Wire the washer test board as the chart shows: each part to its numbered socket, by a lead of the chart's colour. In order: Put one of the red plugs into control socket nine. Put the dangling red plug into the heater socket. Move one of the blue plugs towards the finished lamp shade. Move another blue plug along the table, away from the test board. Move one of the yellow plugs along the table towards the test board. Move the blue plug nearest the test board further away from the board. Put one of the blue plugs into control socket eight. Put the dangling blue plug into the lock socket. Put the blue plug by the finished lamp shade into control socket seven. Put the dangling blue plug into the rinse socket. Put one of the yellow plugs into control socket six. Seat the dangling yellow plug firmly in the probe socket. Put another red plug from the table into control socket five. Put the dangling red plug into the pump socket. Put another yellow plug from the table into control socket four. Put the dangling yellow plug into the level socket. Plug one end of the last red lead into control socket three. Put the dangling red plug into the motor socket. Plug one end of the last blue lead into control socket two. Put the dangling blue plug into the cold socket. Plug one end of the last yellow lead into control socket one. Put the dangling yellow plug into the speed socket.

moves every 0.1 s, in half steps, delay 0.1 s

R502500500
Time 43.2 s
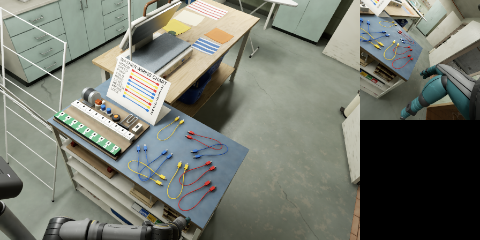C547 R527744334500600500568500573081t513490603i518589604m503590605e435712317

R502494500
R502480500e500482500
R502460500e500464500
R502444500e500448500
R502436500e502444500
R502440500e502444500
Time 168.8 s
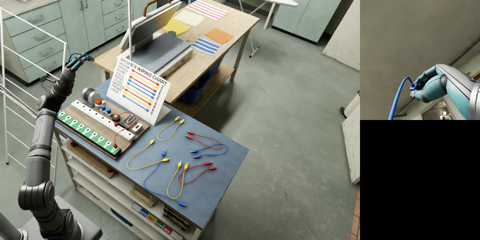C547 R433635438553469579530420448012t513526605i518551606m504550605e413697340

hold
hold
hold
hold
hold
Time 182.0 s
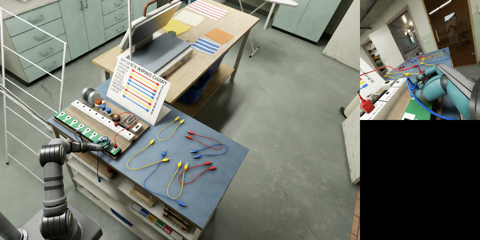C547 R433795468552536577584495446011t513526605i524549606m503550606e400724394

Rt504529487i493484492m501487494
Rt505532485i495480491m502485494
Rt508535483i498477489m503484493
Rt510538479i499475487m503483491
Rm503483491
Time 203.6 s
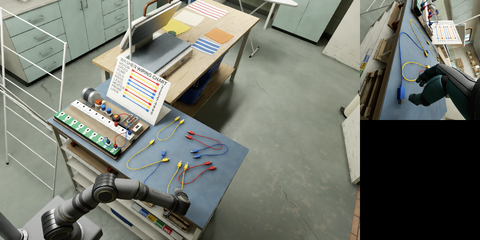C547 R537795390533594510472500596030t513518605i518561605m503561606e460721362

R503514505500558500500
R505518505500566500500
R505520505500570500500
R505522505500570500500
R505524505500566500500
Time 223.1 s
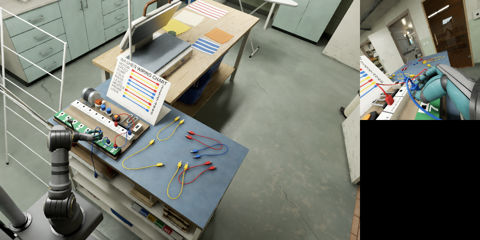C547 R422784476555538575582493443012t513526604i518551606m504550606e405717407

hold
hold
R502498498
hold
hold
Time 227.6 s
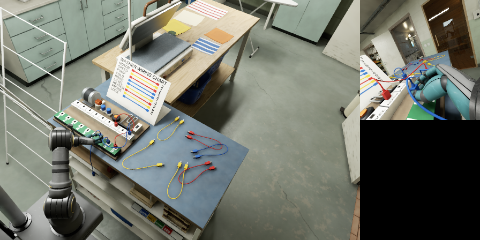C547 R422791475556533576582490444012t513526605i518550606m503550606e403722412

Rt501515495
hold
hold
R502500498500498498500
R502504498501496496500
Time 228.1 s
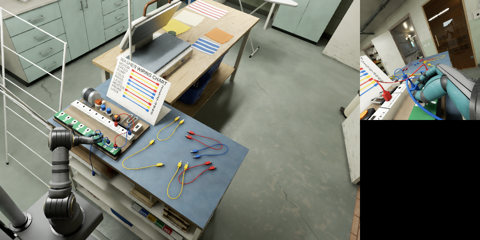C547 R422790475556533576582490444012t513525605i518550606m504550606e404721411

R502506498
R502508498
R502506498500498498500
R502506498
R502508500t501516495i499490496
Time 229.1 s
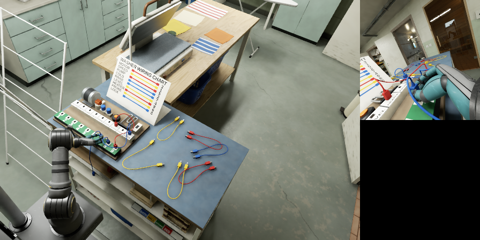C547 R422792475555531577583488446011t515526605i517550606m503549606e403723412

R502500502
R502498502
R502494502
R504492503
R504492501
Rt500514496i500490497m500494498
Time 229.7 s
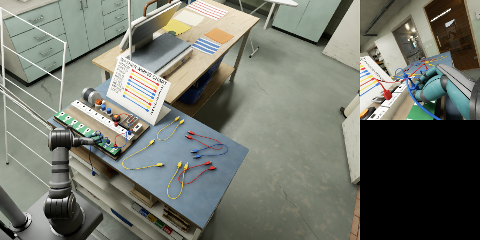C547 R422791475555532577583488446011t514526605i517550606m503549606e403722412

R502496498
hold
Rt500515495i500489496m501493497
hold
hold
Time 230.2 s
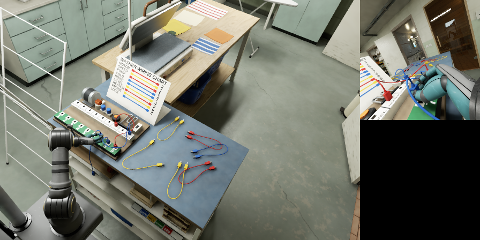C547 R422790475555532577583488446012t513525605i517550606m503549606e403722411

R500500500500500502500
R500502500499498504500
R500504500
R500506500498496502500
R500506500498498502500
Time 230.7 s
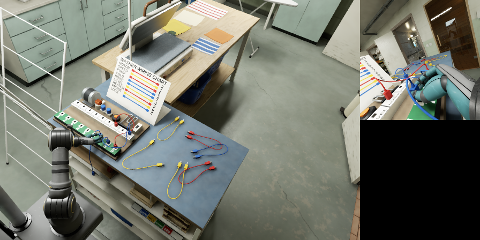C547 R422791475554533578584489447012t513525605i517550606m504549606e403721411

R500508498
R502508498
hold
Rt501517495
Rt501519494i500489496m500492497
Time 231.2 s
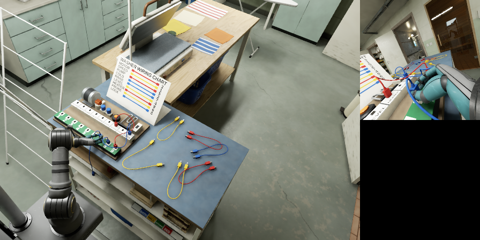C547 R422792475553534578584489447012t513525605i517550606m504549606e403722411

Rt501520493i500487495
Rt501521493m500492496
R502502500
hold
Rt502530487i498481491m501489494
R504502501t504537481i497476488m501486493
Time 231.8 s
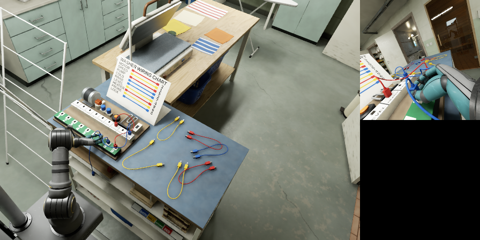C547 R422792475553534578584489447011t514525605i519549606m503549606e403722411

R504506501t504538480i499475487m500485493
R504512501
R502516502
R499522504
R497522506
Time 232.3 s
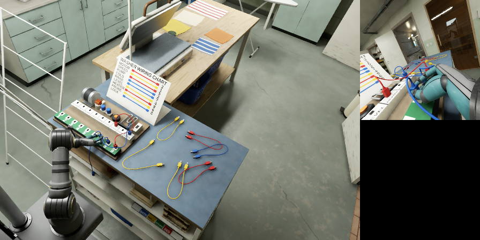C547 R422793475554533578584488447010t515526605i517549606m500548606e403722412

R497526506
R496526507t501536480
R496520509t502537480
R496516507
R501516504
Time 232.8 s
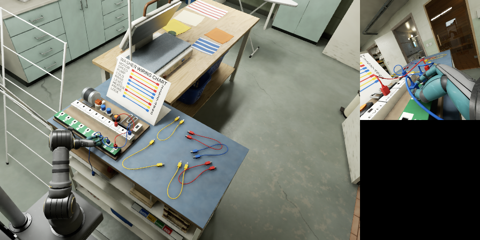C547 R422795475554532578584488447010t516527604i517550606m500548606e403725413

R501514504
R502510502
R502504502
R504498501
R504496501
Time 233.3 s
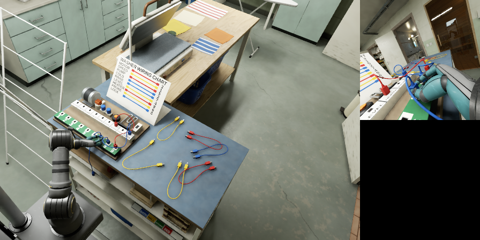C547 R422795475554533578584488447010t517527605i517550606m500548606e403724413

hold
hold
hold
R502506502
R499512504
R499520504
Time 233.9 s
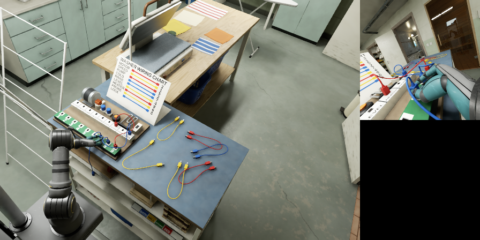C547 R422795475553534578584488447010t516527605i517550606m500548606e403723413

R497524506
R496524507
hold
R499522506
R501522504
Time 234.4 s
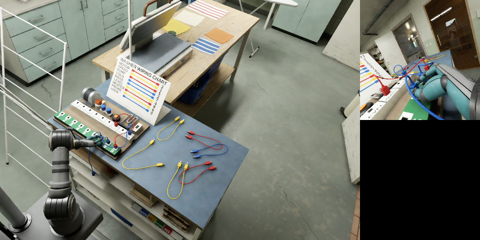C547 R422795475554532578584488447010t517527605i518550606m501549606e403725414

R501516504
R501510504
R502502502
R504496501
R504494501
hold
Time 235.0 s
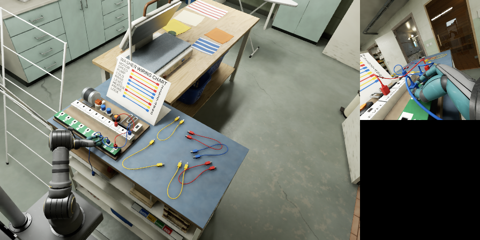C547 R422795475554533578584488447010t517527605i517550606m500548606e403724413

hold
hold
Rt502529487i500480491m504488494
Rt500510497i500493498m502496499
Rt500499500i501500500m499500500
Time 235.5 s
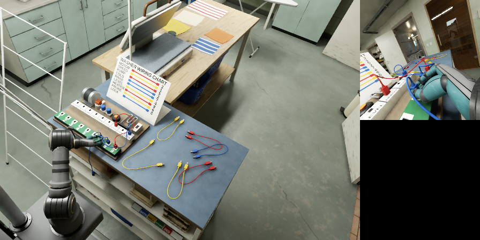C547 R422795475553534578584488447010t515527605i514550606m501549606e403723412

Ri502501500m499501500
Rt501499500i501502500m499502500
Rt501499500i501502500m499502500
Rt500496499i500505499m500507499
Rt498491499i500509499m501511499
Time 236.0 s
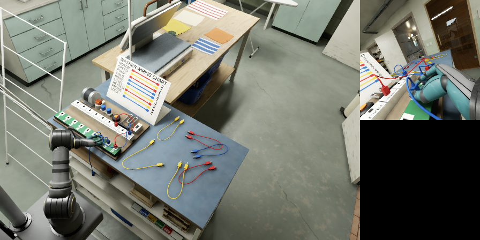C547 R422794475553534578584489447016t516524605i517553606m499552606e403723412

Rt498493499i501507499m501508499
Rt497496500i501504500m502504500
Rt498498500m503501500
Rt498499500
R500498498
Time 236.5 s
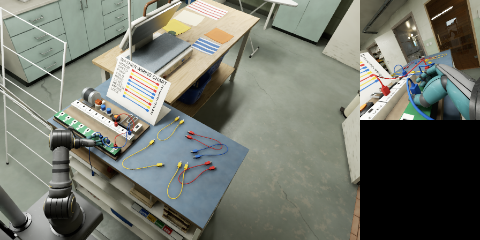C547 R422795475553534578584489447031t513517604i518561605m502561605e403723412

R496492491
R489484482t499500501
R483470472
R480458466
R474446458
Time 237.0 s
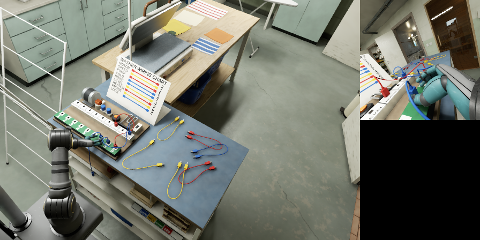C547 R420792472553534578584489447031t512517605i518561605m503561605e403721411

R467440449t500501500
R458446433t501501500
R448464421500502502500
R445498418497504506500
R448536425491510513500
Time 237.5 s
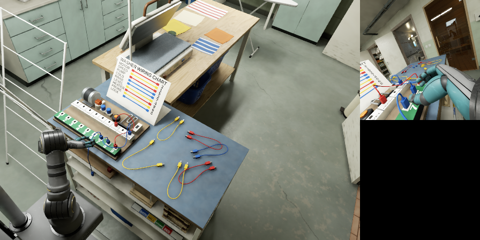C547 R412782460553534578584489447031t512518605i518561605m503561605e401713402

R458580445486514520500
R470614464483518525500
R478640479483520525500
R482654486485518524500
R482660486486512520500
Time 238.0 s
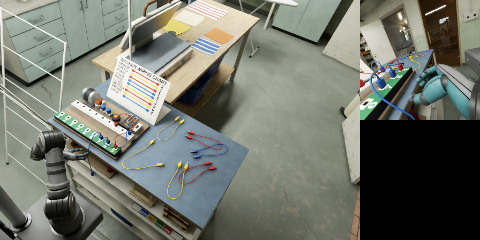C547 R404801451555548569580495440031t512518605i518561605m503561605e398718407

R483662484489506516500
R481662480491498513500
R484660478494494509500
R483654474494488509500
R485642473494484509500
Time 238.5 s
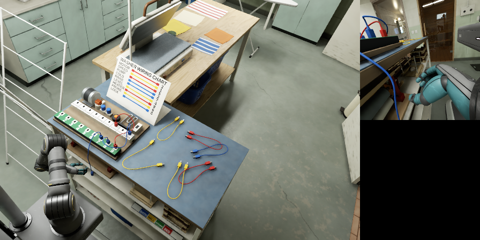C547 R400834447552557564578498438031t512518605i518561605m503561605e391740419

R487620475495482507500
R490592478496484507500
R493562484497488506500
R496538489
R499522496
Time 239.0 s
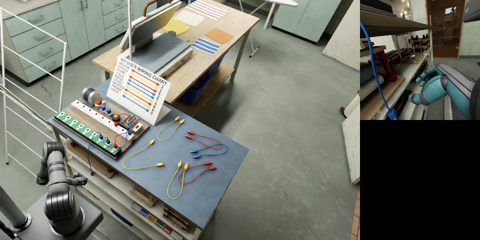C547 R397855443543561567584500446031t512518605i518561605m503561605e386757421

R500510498
hold
hold
hold
R508518522496484501500t500496499i500504500m500504500
R514540545491470502500
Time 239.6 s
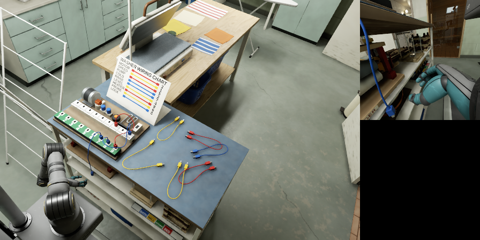C547 R397857443542561567585500447031t512518605i518561605m503561605e385759421

R519562569487456504500
R521570580487452504500t500498500
R521570578487458504500
R519562569491468502500
R516550556
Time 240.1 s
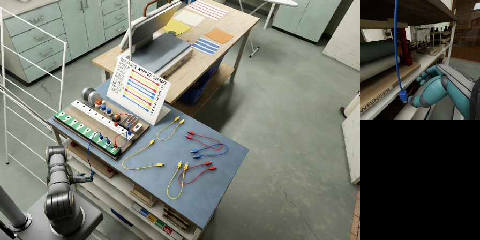C547 R400870456522567570596498472039t512513604i518565605m503565605e386765422

R512538543498490502500
R508528530
R506520522
R504512513
hold
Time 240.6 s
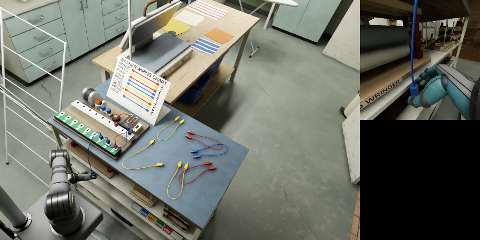C547 R401877464517569570597498478039t512513604i517564605m503565605e388773422

R503502507
hold
Ri501502501
hold
Ri501503501
R503500505i502504501
R501496504
R497488506
R493478505i502504500
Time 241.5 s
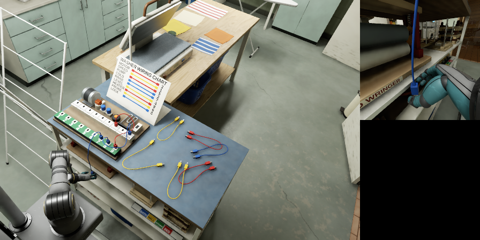C547 R401878464517569570597498478038t512513604i517564606m503565605e388774421

R491472504i502504500
R493474505
R494484501i499500500
Ri499498500
hold
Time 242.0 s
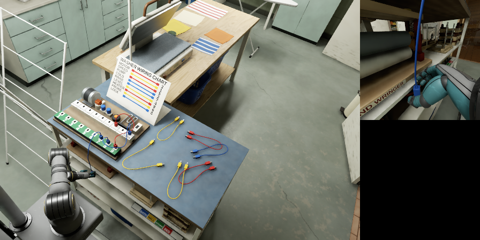C547 R400873465517569570598498478040t512513604i518567606m503565605e388770422

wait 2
Rt500505500i500494500m500495500
hold
Rt500505500i500494500m500494500
Rt500504500i500494500m500494500
Rt500504500i500493500m500494500
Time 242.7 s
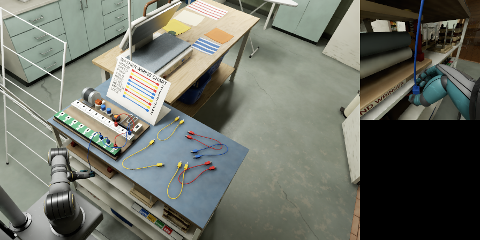C547 R399873465517569570598498478030t512518604i518560606m503560605e388770422

Rt500504500i500493500m500494500
Rt500504500i500493500m500494500
Rt500504500i500493500m500494500
Rt500504500i500493500m500494500
Rt500505500i500493499m500494499
